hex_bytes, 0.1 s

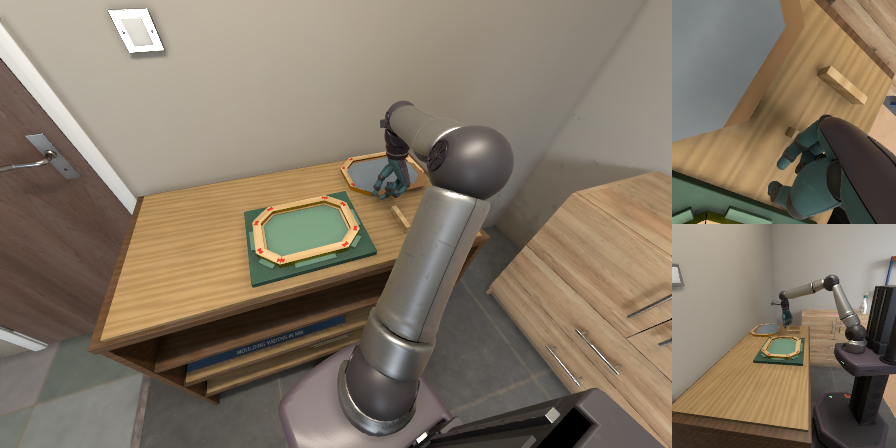R 137 511 605, -55 81 -20, 81 58 10, 6, tips 15 32 124, 16 62 125, 6 43 74, -10 40 66, -21 39 60. Base. Camera 603, 0 73 68, 100 0 0

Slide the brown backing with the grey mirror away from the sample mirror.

86885C7B7867966981F04800800800800800800800800800800800800800800800800800800
